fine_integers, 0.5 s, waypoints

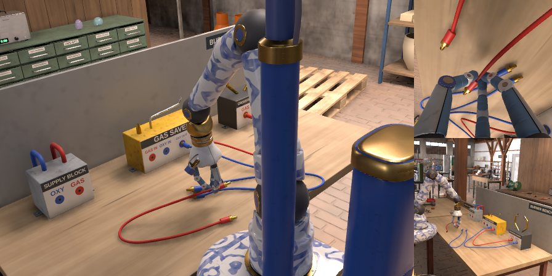R 400 -93 64, -2 -11 -99, 99 -13 0, 4, tips 0 -19 147, 6 1 149, -4 1 148. Base. Camera -421 579 743, 69 -57 -44, -65 -75 -6
39990,-9307,6419,23059,20268,-1313,354,0,-1886,14743,598,70,14877,-430,104,14850,0,0,0

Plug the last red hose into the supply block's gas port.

46797,-11621,6688,16255,26556,-892,1007,0,-660,14209,-1349,-788,13633,1401,-827,13614,-8,2,0
